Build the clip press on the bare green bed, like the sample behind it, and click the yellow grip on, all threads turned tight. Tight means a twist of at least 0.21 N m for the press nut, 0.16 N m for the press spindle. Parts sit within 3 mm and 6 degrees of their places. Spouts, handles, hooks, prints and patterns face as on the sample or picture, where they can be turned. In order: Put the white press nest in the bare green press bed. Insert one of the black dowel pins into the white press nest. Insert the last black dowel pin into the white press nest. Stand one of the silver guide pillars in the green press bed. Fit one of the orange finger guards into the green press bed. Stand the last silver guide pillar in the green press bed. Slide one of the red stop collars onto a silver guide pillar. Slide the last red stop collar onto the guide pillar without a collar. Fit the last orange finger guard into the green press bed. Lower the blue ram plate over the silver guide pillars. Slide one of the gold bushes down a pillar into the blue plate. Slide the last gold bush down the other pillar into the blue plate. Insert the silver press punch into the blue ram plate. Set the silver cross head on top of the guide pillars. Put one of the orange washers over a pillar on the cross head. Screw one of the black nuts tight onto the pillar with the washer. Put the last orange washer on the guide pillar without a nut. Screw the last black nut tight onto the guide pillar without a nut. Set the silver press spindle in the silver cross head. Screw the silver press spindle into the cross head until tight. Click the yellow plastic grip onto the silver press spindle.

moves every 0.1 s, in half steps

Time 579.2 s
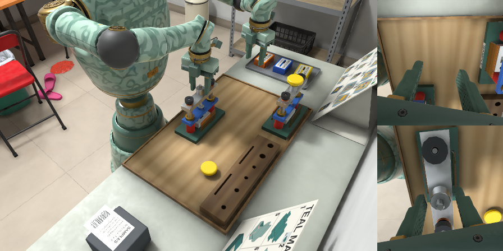C545 R505666455499600500592500461041e459591403 L556662492500600500563500422050e551633560

R500500500500390500500
R499500502501388498500
R499500502501388498500
R500498500500388500500
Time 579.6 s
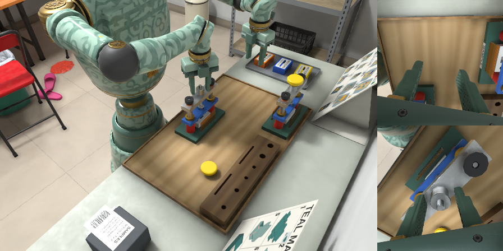C545 R505666455500600500592500540041e458599401 L556662492500600500563500422050e551633560

R500498500500388500500
R500500500500390500500
R498500499500390500500
R498500499500388500500
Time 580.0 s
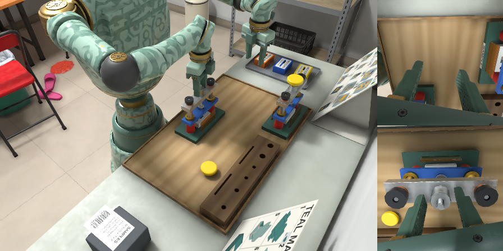C545 R505666454499600500534500594041e457606401 L556662492500600500563500422050e551633560

R499500502500388500500
R499500502501388498500
R499500502501388498500
R498500499500390500500
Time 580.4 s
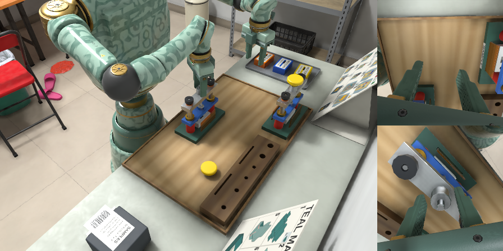C545 R505666455500600500454500589041e456614401 L556662492500600500563500422050e551633560

R500500500500390500500e499542509
R500500500500388500500
R499500502500390500500
R499500502500402500500
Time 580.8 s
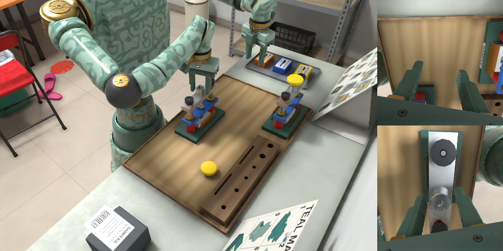C545 R505666455499600500404499529041e456622403 L556662492500600500563500422050e551633560

R499500502500416500500e498534511
R497500501500430500500e495564526
R498500499500458500500
R500500500e499526512
